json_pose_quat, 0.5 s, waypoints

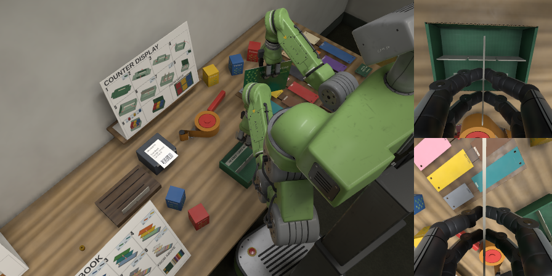R 541 -153 230, 0 0 -100, -96 29 0, 0, tips 18 -4 146, 18 7 145, -18 6 146, -18 -5 146. L 370 52 133, -5 3 -100, -27 96 5, 0, tips 18 6 145, 18 -5 146, -18 -5 146, -18 7 145. Base. Camera -158 577 1272, 46 -29 -84, -55 -84 -1
{"right": {"position": [0.541, -0.153, 0.230], "rotation": [0.001, -0.598, 0.802, -0.002], "gripper": 0.000, "thumb": [0.018, -0.004, 0.146], "index": [0.018, 0.007, 0.145], "middle": [-0.018, 0.006, 0.146], "ring": [-0.018, -0.005, 0.146]}, "left": {"position": [0.370, 0.052, 0.133], "rotation": [0.021, 0.135, -0.990, -0.020], "gripper": 0.000, "thumb": [0.018, 0.006, 0.145], "index": [0.018, -0.005, 0.146], "middle": [-0.018, -0.005, 0.146], "ring": [-0.018, 0.007, 0.145]}, "base": [0.000, 0.000, 0.000]}

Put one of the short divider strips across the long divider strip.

{"right": {"thumb": [0.018, 0.018, 0.133], "index": [0.018, -0.024, 0.125], "middle": [-0.018, -0.023, 0.129], "ring": [-0.018, 0.022, 0.130]}, "left": {"position": [0.361, 0.016, 0.108], "rotation": [-0.002, 0.130, -0.991, -0.001], "thumb": [0.018, -0.013, 0.134], "index": [0.018, 0.024, 0.127], "middle": [-0.018, 0.023, 0.128], "ring": [-0.018, -0.021, 0.127]}}
